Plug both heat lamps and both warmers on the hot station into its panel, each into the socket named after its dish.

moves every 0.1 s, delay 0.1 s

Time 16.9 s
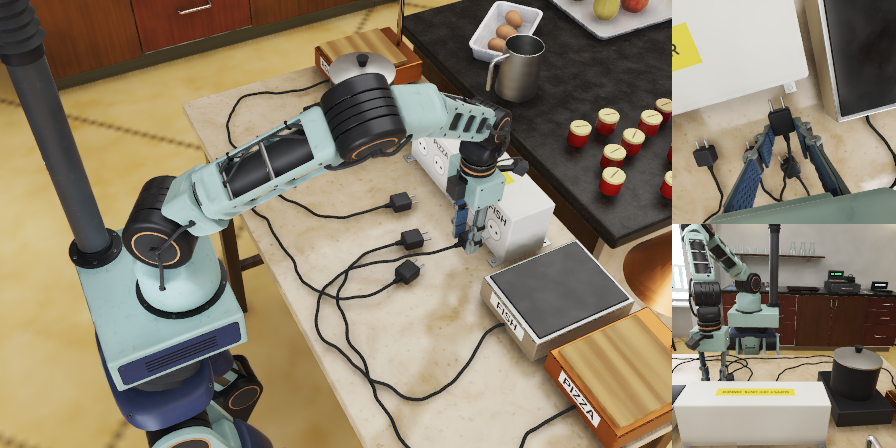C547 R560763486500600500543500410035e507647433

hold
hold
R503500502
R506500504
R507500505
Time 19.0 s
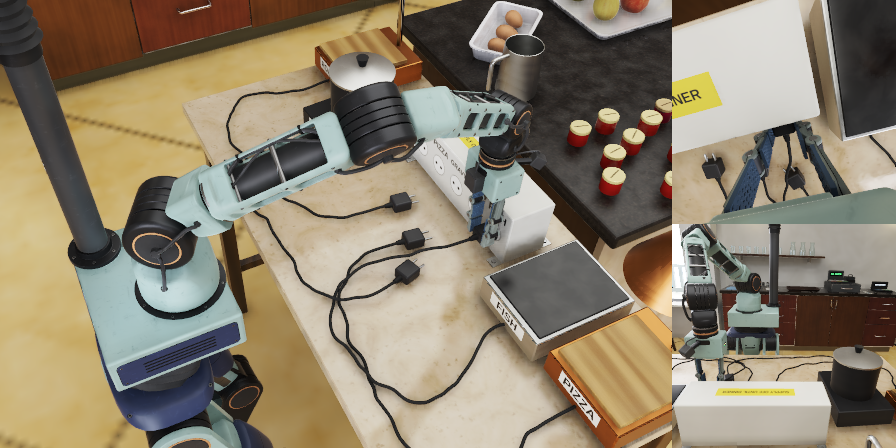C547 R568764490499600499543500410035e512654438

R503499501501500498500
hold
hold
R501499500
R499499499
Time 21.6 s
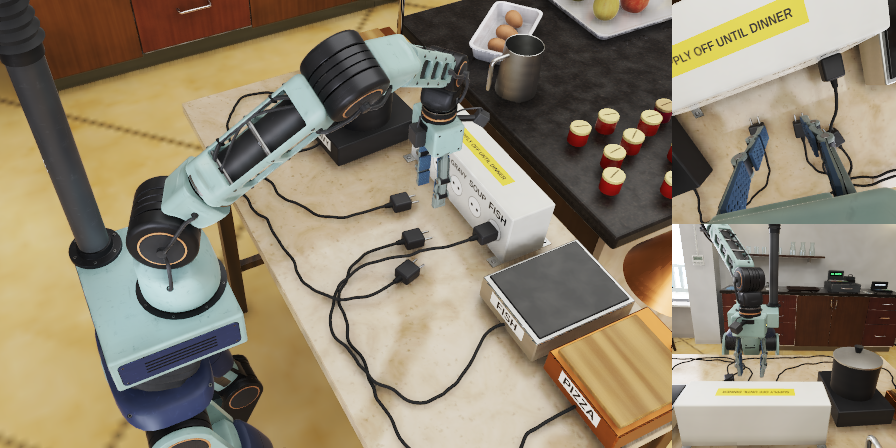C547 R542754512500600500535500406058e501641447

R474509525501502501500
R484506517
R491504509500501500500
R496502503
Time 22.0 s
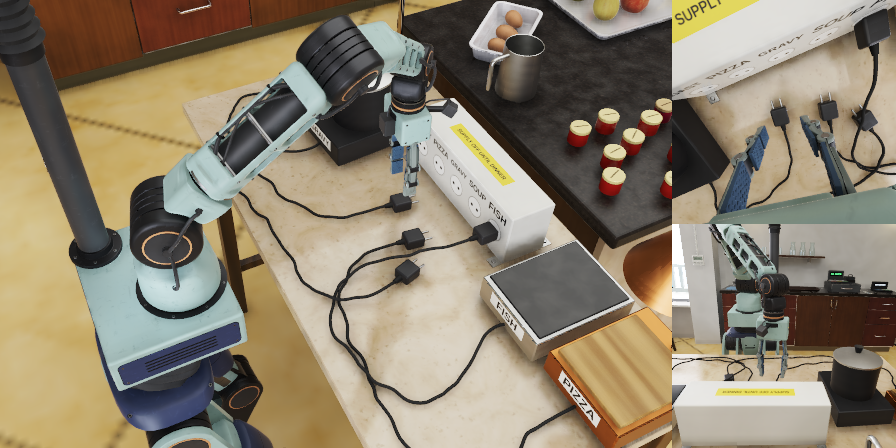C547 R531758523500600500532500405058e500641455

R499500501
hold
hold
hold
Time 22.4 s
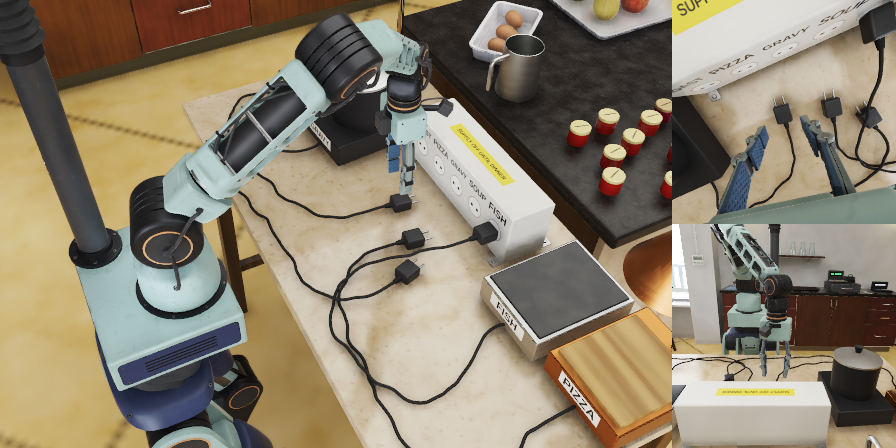C547 R530759524500600500531499405058e500641456

R500505500
R499511499
R498520499
R499527499
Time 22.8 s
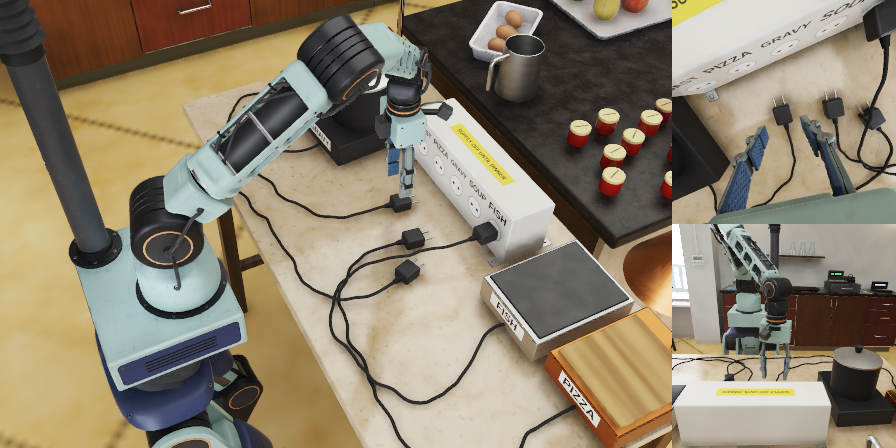C547 R530762524500600500531500405058e500642457

R499529500
R500525500
R500518500
R500512500
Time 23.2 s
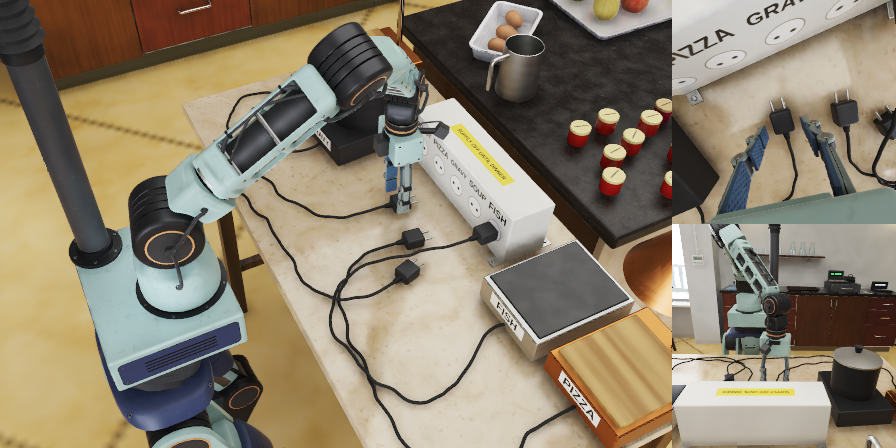C547 R529773523500600499531499405058e504647460

hold
hold
hold
hold
R500501500500500500460
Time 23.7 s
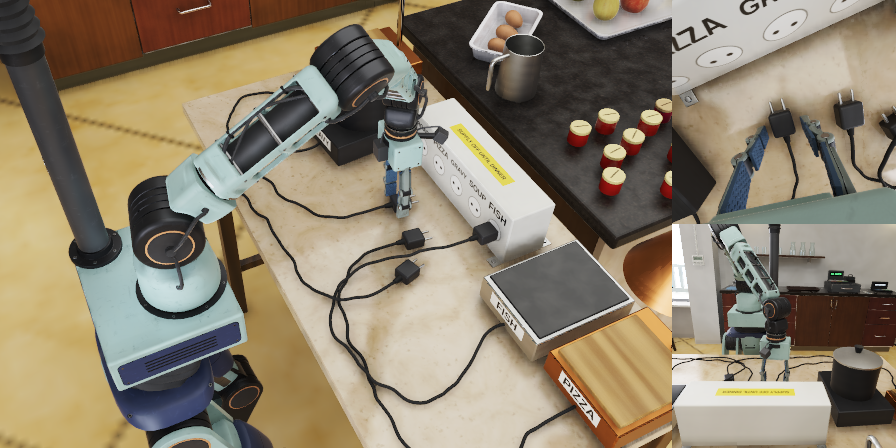C547 R529775524500600500531500405058e504649461

R500501500500500500460
R500500500500500500460
R500499500500500500460
R500500500500500500463
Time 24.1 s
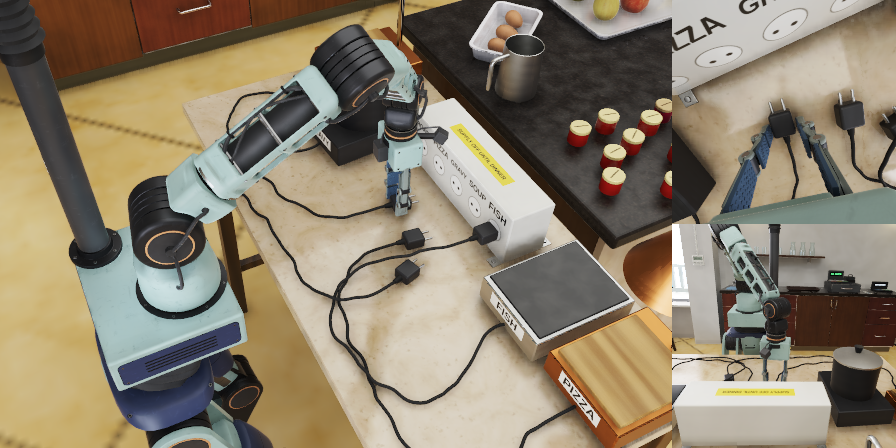C547 R529776524500600500531500405037e504649461

hold
R500499500
R500494502e501499496
R499487506500499500500
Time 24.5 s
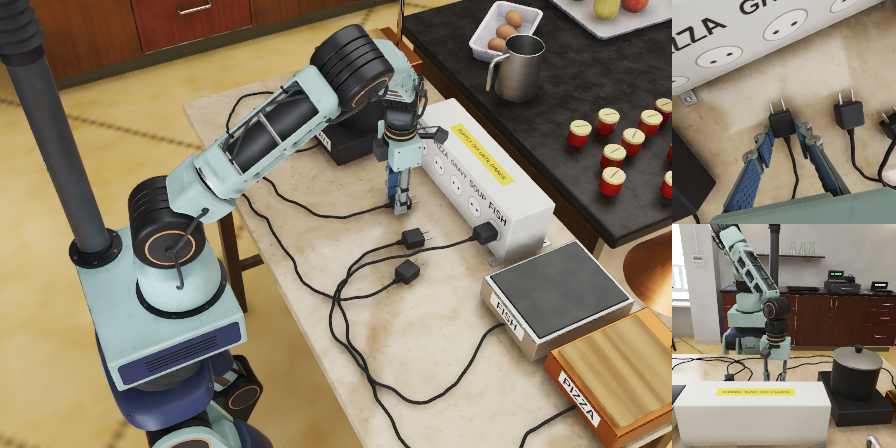C547 R529775524500600500531499405035e504649461

R498476515500498500500
R496469525500496500500
R494476537500494500500
R495488546500493500500
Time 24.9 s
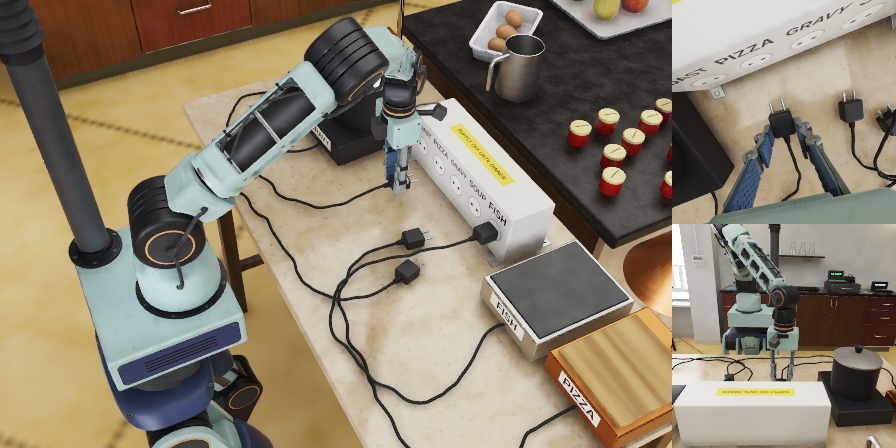C547 R528765532500600500535500406035e503646462

R502498544500494500500
R509501537500496500500
R512502522
R510501510
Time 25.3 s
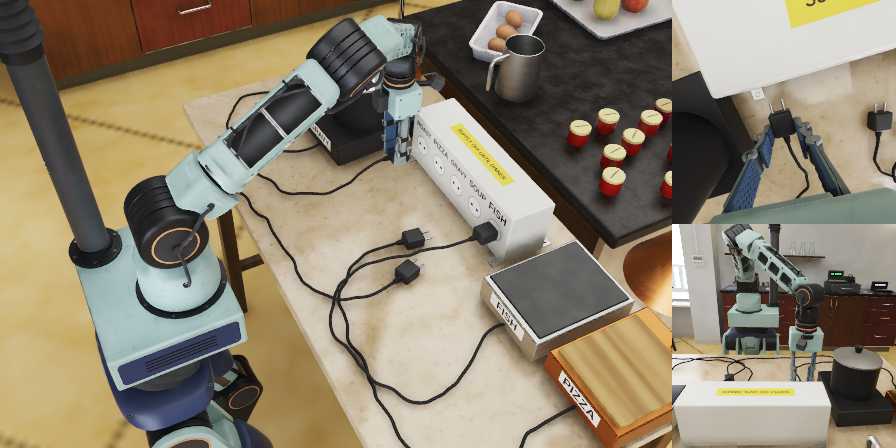C547 R530764549500600499542499409035e503654474

R506499504
hold
hold
hold
R502500500
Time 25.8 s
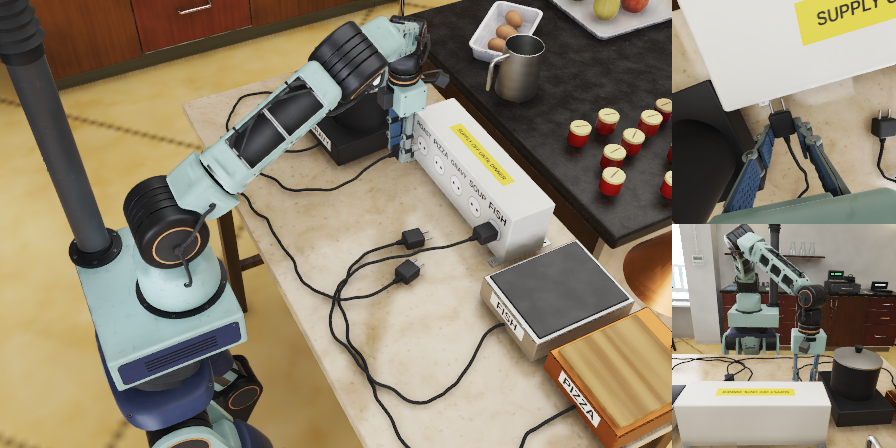C547 R532764551500600500542499409035e503657476

R503500500e503504499
R504500501
R504500501
R505499503
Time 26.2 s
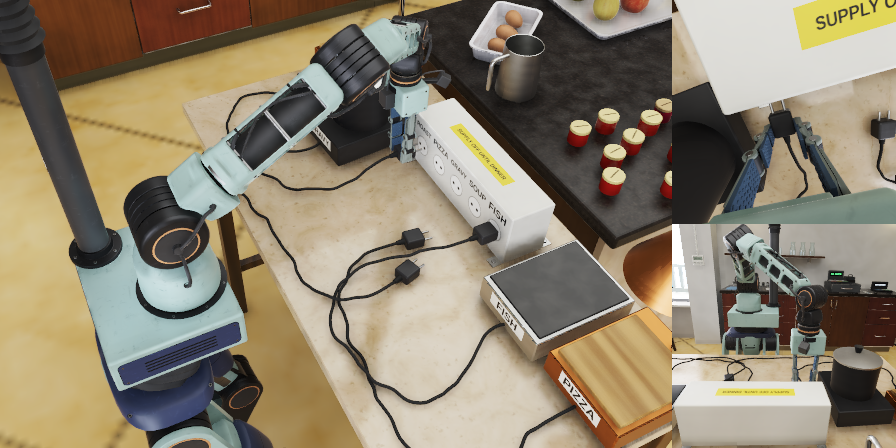C547 R533764551500600499542499409035e504658476

R507500503
R508500504
R511499505500500499500
R511499505501500498500
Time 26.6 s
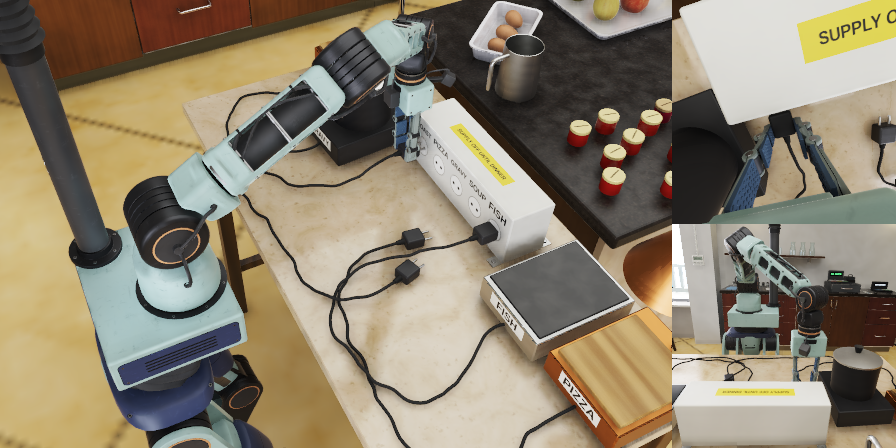C547 R535764552500600499542500409035e505660477

R511499505
R512499505501500497500
R513499506501500496500
R514498506502500496500
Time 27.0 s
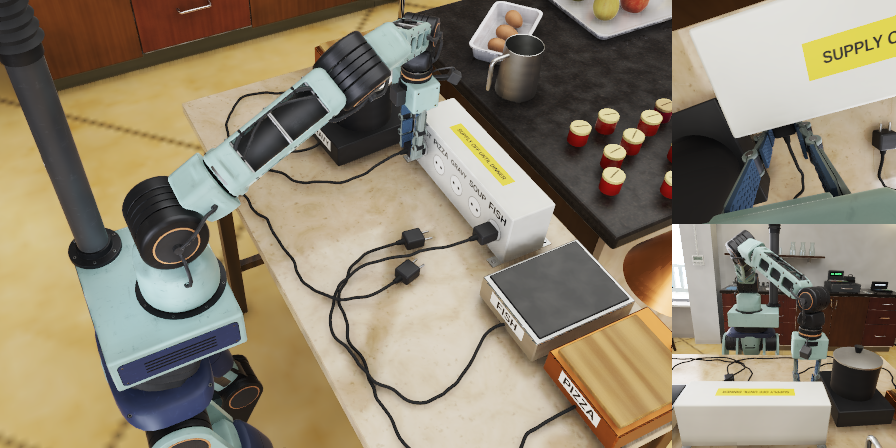C547 R538764553500600499543499410035e505663479

hold
R511498505
R507498503502500497500
R502498500501500499500
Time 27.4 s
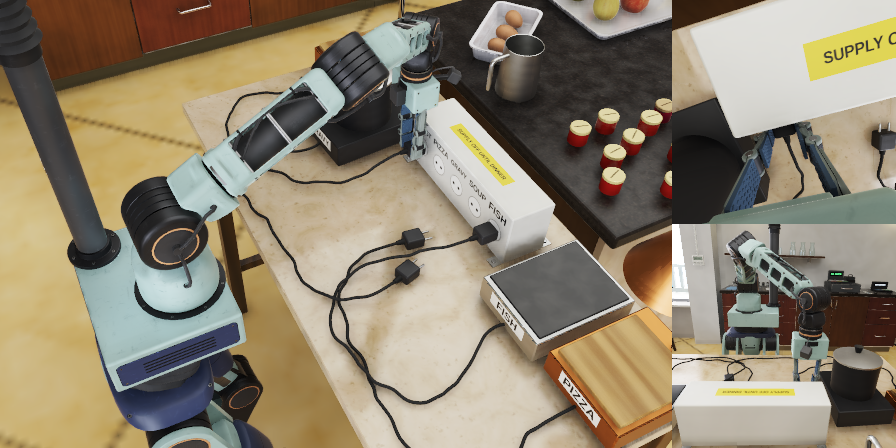C547 R538764553500600499543499410035e505663479

R498498498
R497498498500500499500
hold
hold
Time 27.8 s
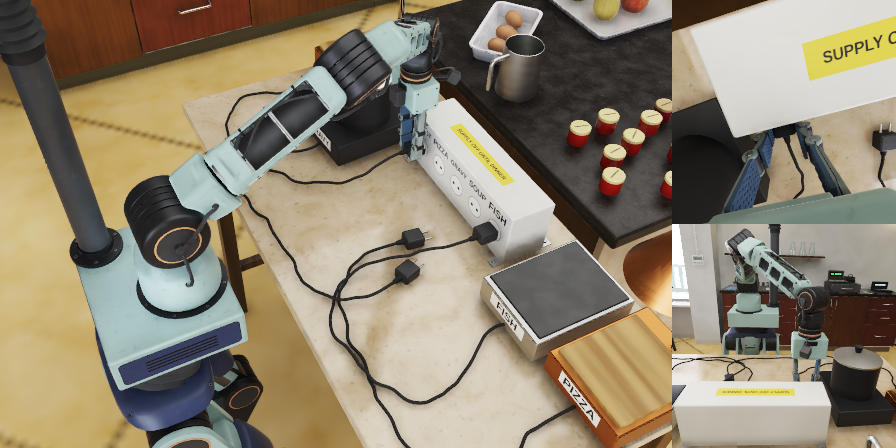C547 R538764553501600500543500410035e505661478

R498498498500501500523
hold
hold
hold
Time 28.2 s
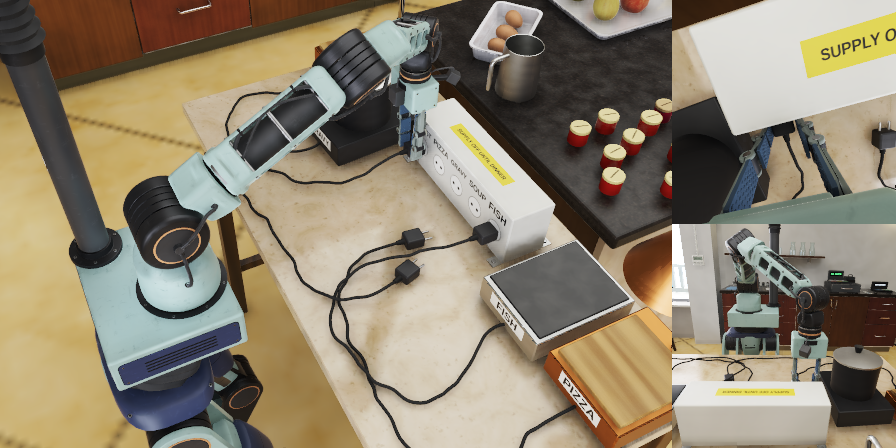C547 R538763553501600500542500409046e504661478

R500501500
hold
R499497500
R498490499
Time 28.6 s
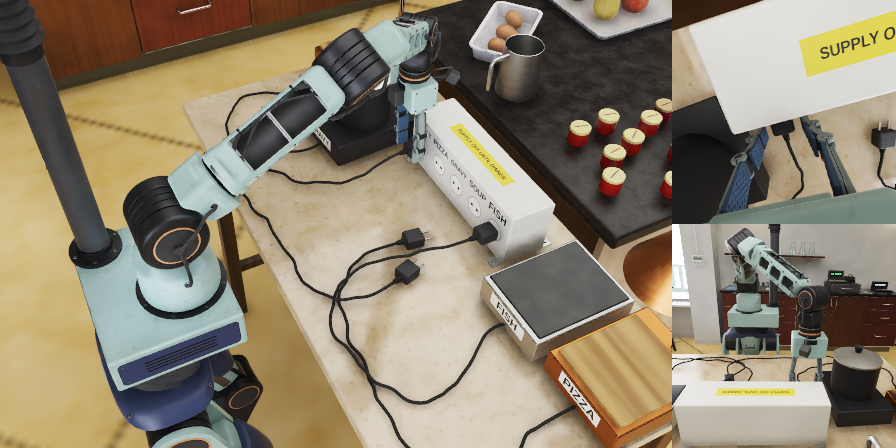C547 R537763553501600500542499409058e504661478

R497481494
R495472485e498480482
R495474471500501501500
R496487456500503501500
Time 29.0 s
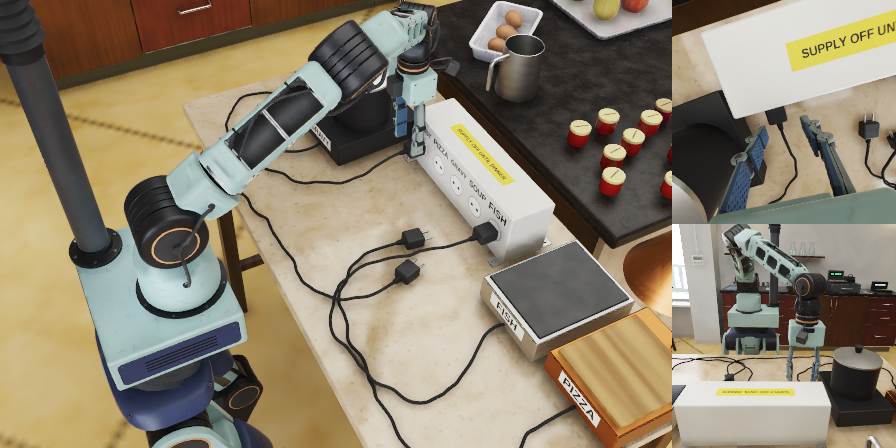C547 R536754549501600500542499409058e503655474

R498498446500504501500
R499503442500504501500
R499504442499504501500
R498507444499504501500e493483465
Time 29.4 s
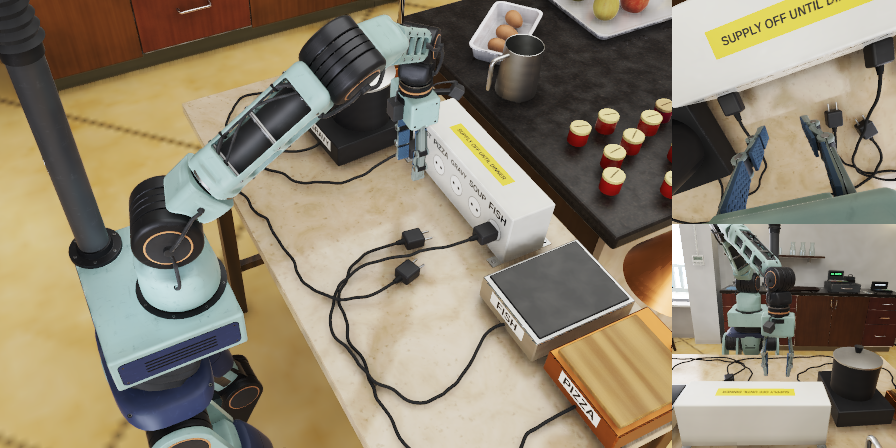C547 R535753525500600500537500407058e501643457

R498509447500504500500e493486466
R499510450500503500500
R499508460499502501500
R499506474
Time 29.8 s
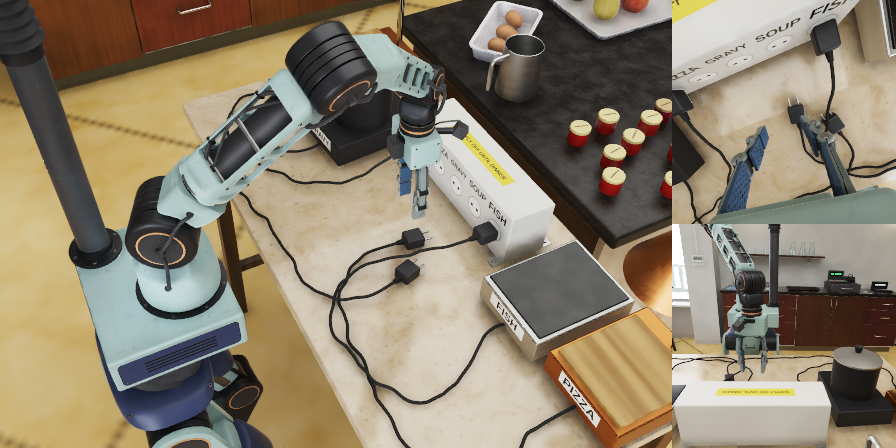C547 R535757503501600501532500405058e497636443

R500504486499501500500
hold
hold
hold
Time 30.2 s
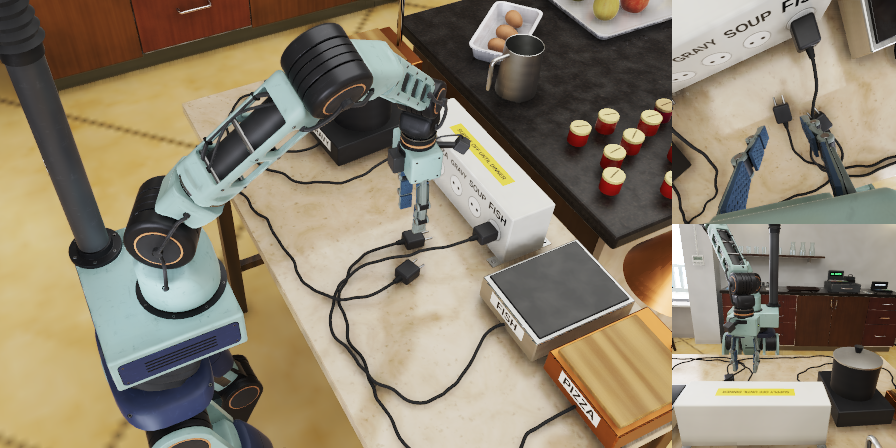C547 R535758498501600500531500405058e496634439

R500505500
R499511500
R499520501
R500527501
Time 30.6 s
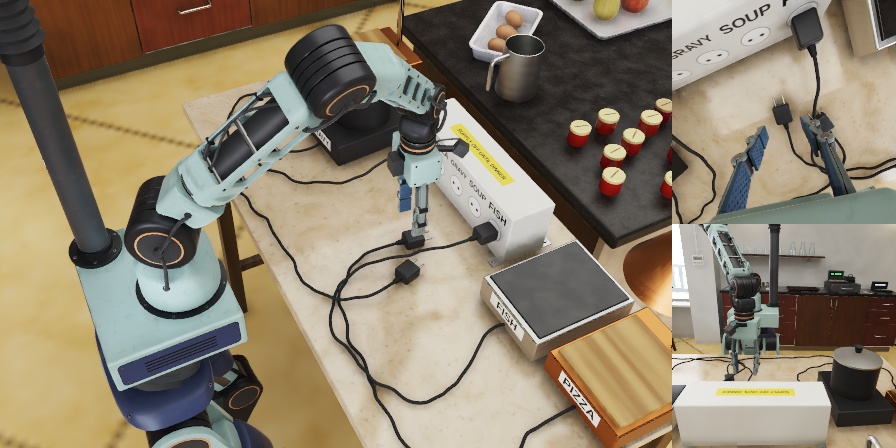C547 R534762498500600500531500405058e497635440

R500529500
R499526500e513514504
R499519500e510511502
R500512500e505507502
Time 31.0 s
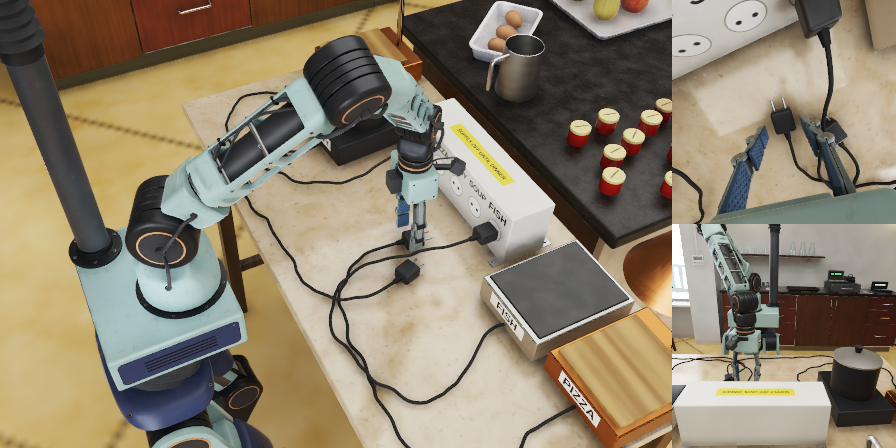C547 R534773498500600499531499405058e503641443

R500506500e502503502
Re501500500
hold
hold
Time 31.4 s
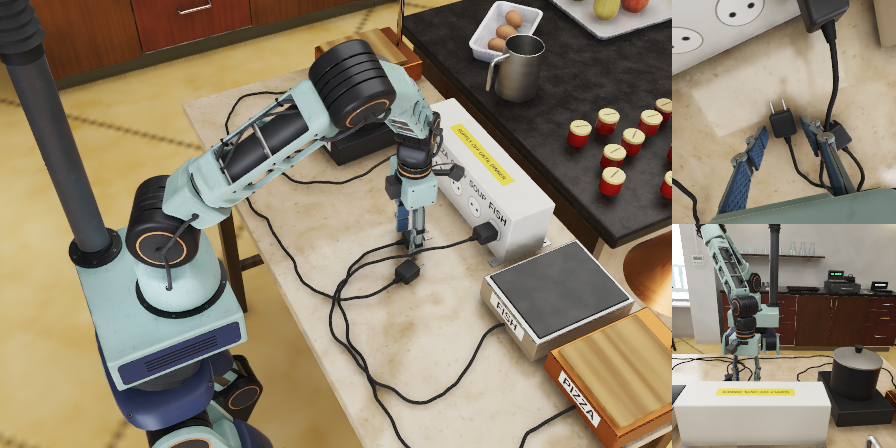C547 R534776498500600500531500405058e504643444

R500500500500500500460
R500499500500500500460
R500499500500500500460
R500500500500500500460
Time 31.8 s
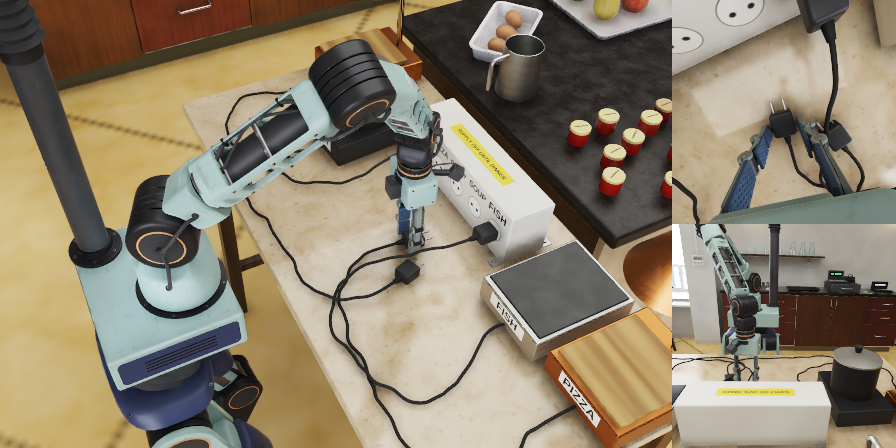C547 R534776498500600500531500405039e504643444

R500500500500500500464
hold
hold
R500495503
R500488507
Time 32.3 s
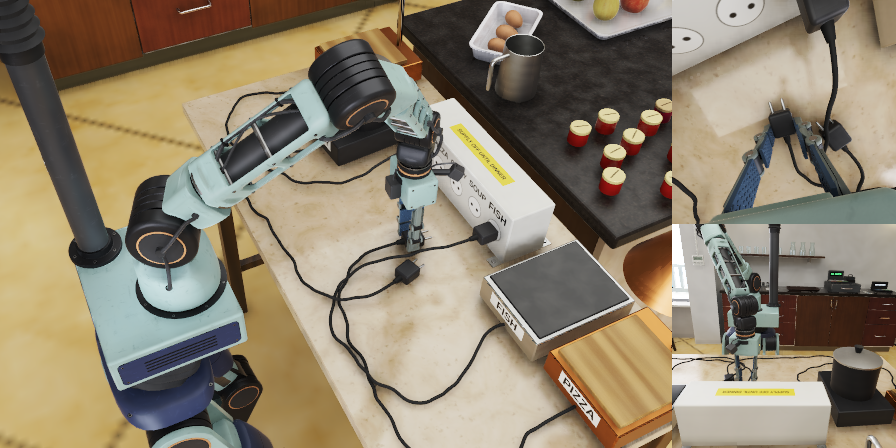C547 R534775498500600500531499405035e504643444

R498477515500499500500
R496471523500497500500
R495474536500496500500
R495485546500495500500
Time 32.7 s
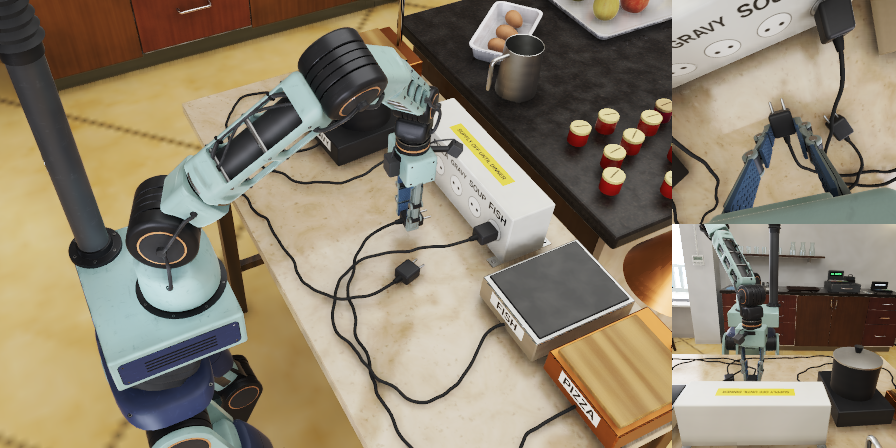C547 R533765506501600500534499406035e501640445

R496495552500494500500
R499502550500495500500
R508503542500496500500e510523526
R516502531e511523518
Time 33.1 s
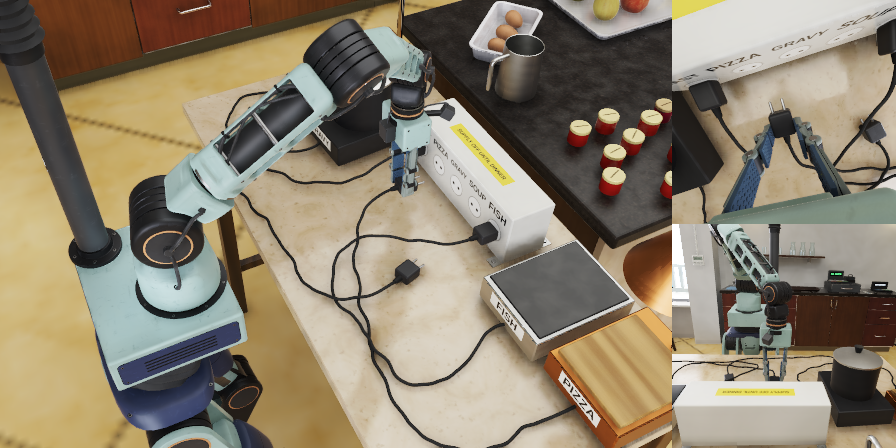C547 R532763527500600499541499409035e502644458

R517500518501499499500
R512500509
R506500503
hold
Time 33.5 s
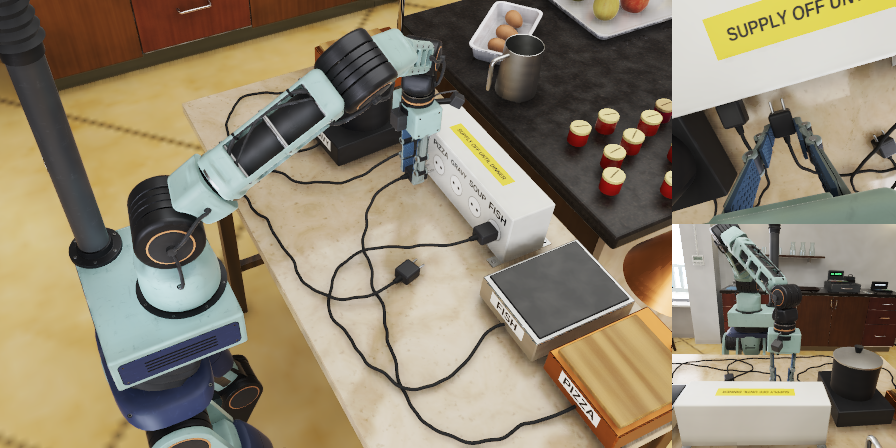C547 R538764534501600499543499410035e506652464

hold
hold
hold
R503500501
R505500502
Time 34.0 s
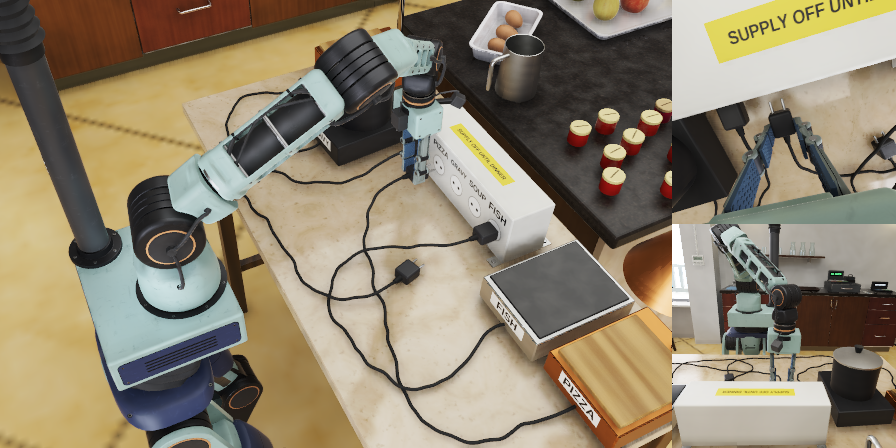C547 R538764534501600500543499410035e506652464

R506500503500501501500
R507500504
R507500503
R508500503
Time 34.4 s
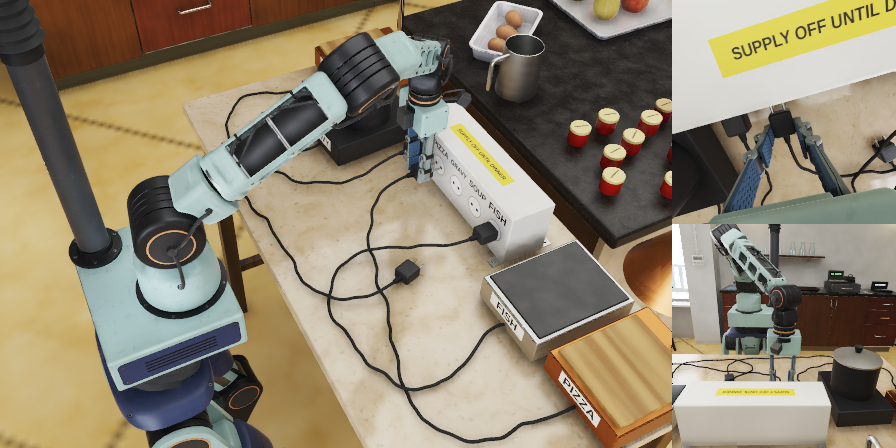C547 R541764536500600499542500409035e507654465

R508499504500500499500
R511500505
R512500505
R512500505501500498500
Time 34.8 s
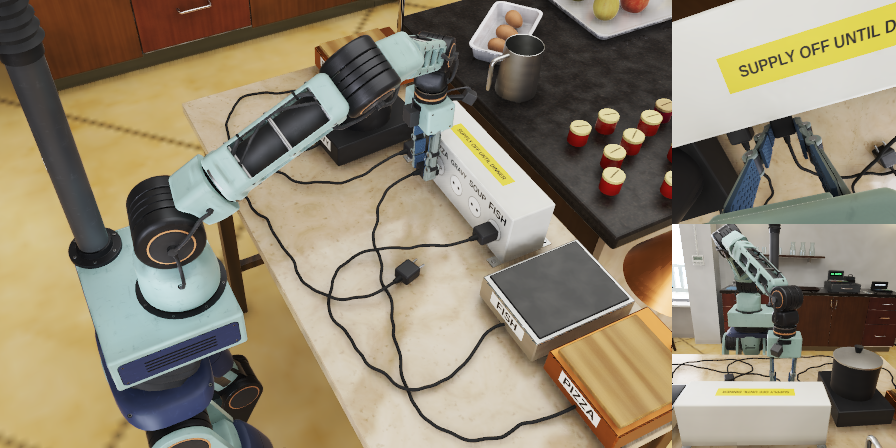C547 R544764537500600499542499409035e508656466

R513500506
R513500506501500497500
R514500507502500496500
R515499507
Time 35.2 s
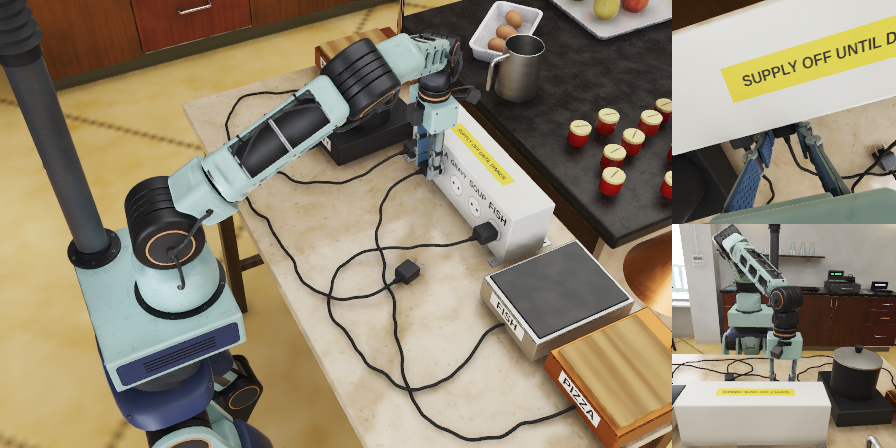C547 R546764538500600499542499409035e508658468

R512500505502501496500
R507500503502501497500
R502500501501501498500
R498499499500501499500
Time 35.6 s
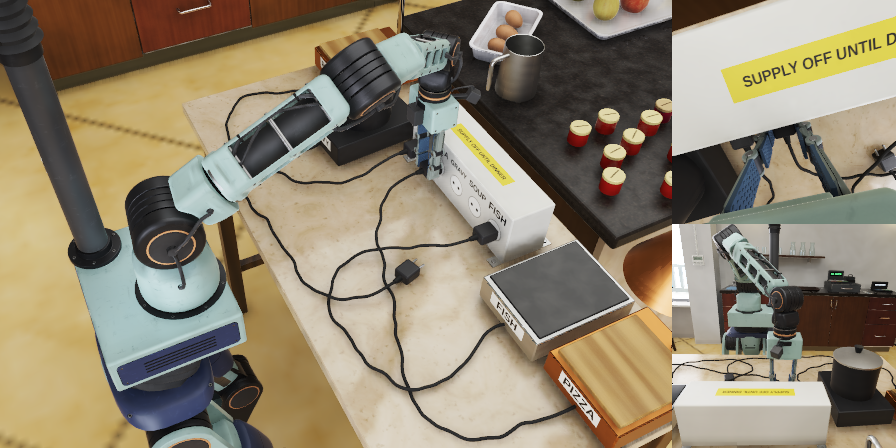C547 R546764538500600499542499409035e508658468

R497499498500501500500
hold
hold
hold
R498500498500500500517
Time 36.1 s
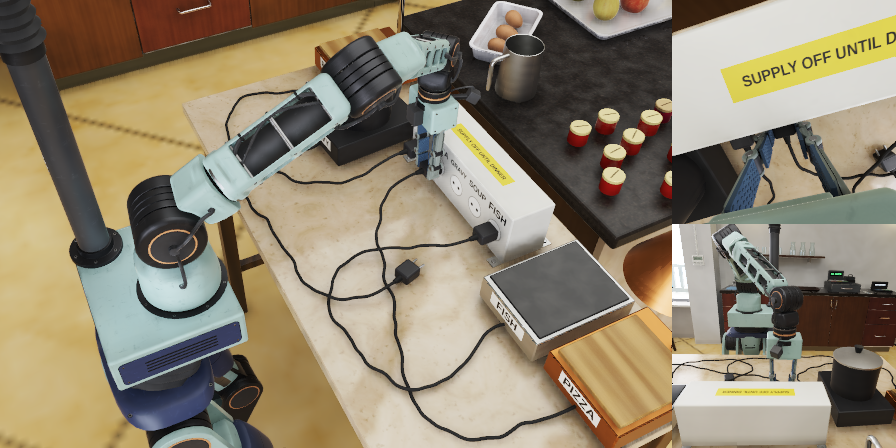C547 R546764538501600500542499409035e508657467

hold
hold
hold
R500500500
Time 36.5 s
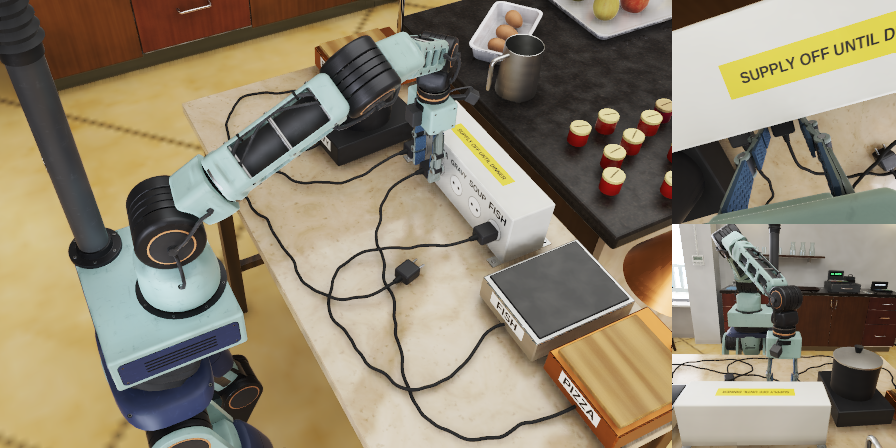C547 R545764537501600500542500409052e508657467

hold
R499497500
R498491500
R496482495e497490492
R493472488500499500500e494481485
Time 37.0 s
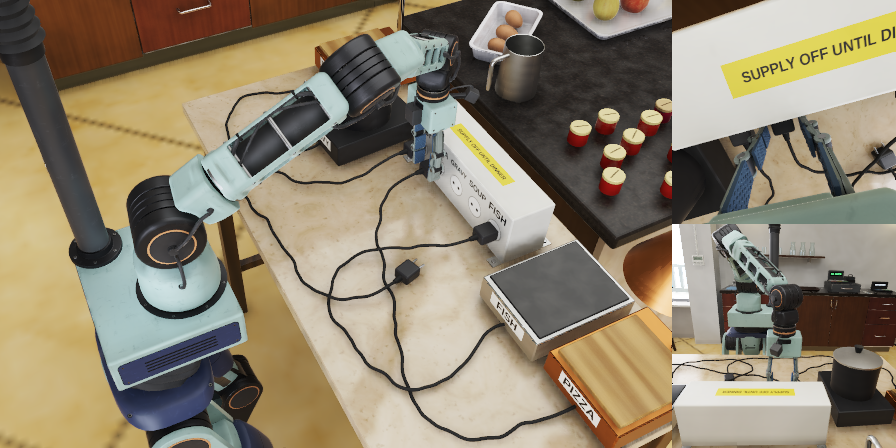C547 R545762537501600500542499409052e507656467

R490474475500497500500e491475476
R488486461500495501500
R488497449500493501500
R488501446500492501500
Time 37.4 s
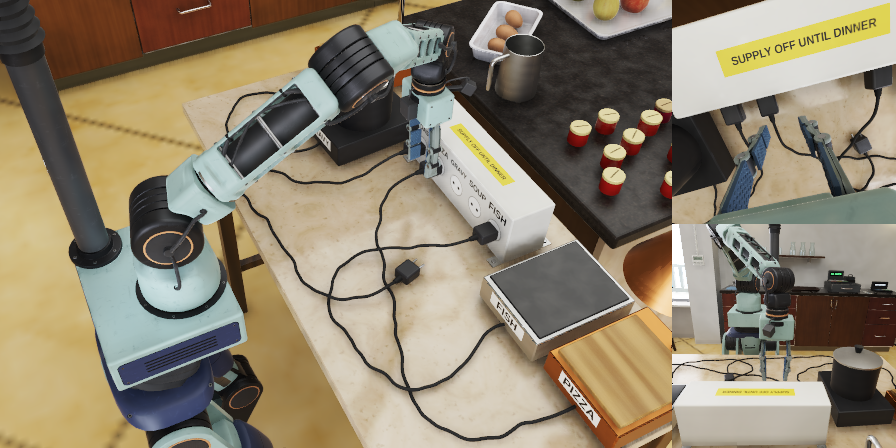C547 R541753527501600500546499411052e504646456

R487502447499491501500
R487503448499491501500e488484464
R488505447499491501500e487486463
R488507446500491501500e486487466
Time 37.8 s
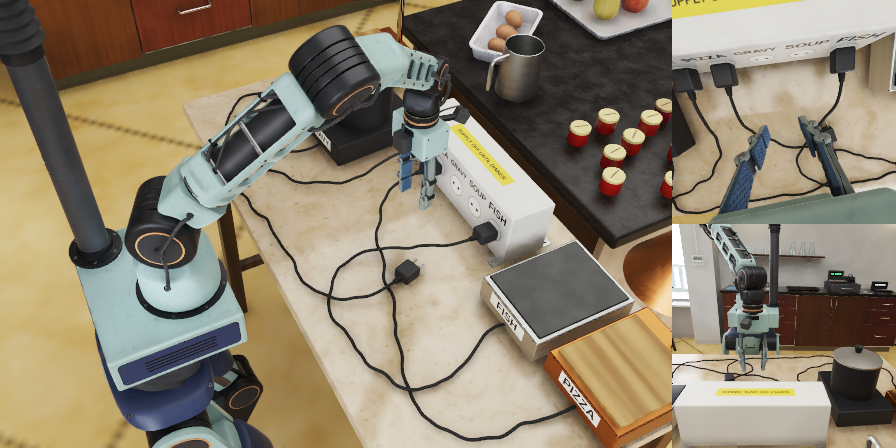C547 R536754504501600500557500418052e498636440

R488508450500492501500e486489470
R489509455499494501500e487492475
R492508464499496501500e490495481
R495505476499497500500e493497488
